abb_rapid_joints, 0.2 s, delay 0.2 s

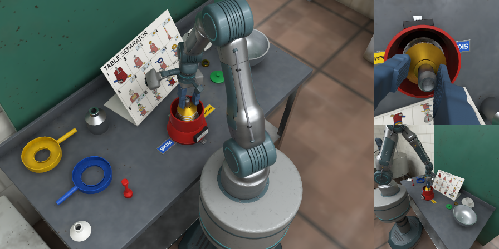R joints 35 23 128 15 35 -10, 373 -192 175, 2 17 -98, 61 78 15, 40. Torso joints 223. Base. Camera -122 645 1442, 28 -49 -82, -87 -49 0
MoveAbsJ [34.8,22.6,128.3,15.4,34.9,-10.3], vmax, fine, tool0;
g_MoveTo 40.3;
Set_torso [223.2];
Set_base [0.0,0.0,0.0];

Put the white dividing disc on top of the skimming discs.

MoveAbsJ [33.9,17.8,127.4,13.7,40.2,-7.3], vmax, fine, tool0;
